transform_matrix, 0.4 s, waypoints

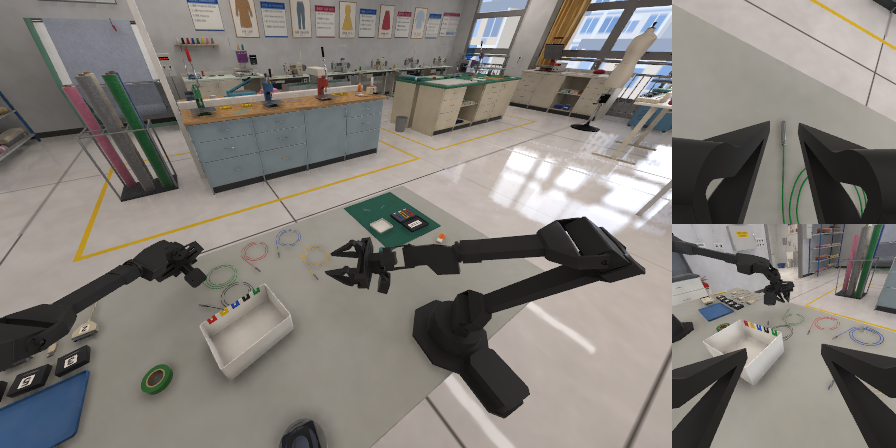R 288 -194 211, 54 77 -35, 81 -59 -4, 66. L 610 236 55, 49 12 -86, 47 -87 15, 25. Camera -82 -35 679, 70 -32 -63, -41 -91 0
right matrix: 0.236 0.806 0.543 0.288 0.256 -0.591 0.765 -0.194 0.937 -0.042 -0.346 0.211; gripper: 0.066
left matrix: 0.732 0.469 0.493 0.610 0.477 -0.871 0.120 0.236 0.486 0.148 -0.862 0.055; gripper: 0.025

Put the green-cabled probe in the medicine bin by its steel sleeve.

right matrix: 0.236 0.806 0.543 0.288 0.256 -0.591 0.765 -0.193 0.937 -0.041 -0.346 0.211
left matrix: 0.713 0.492 0.500 0.615 0.503 -0.855 0.123 0.227 0.488 0.164 -0.857 0.014
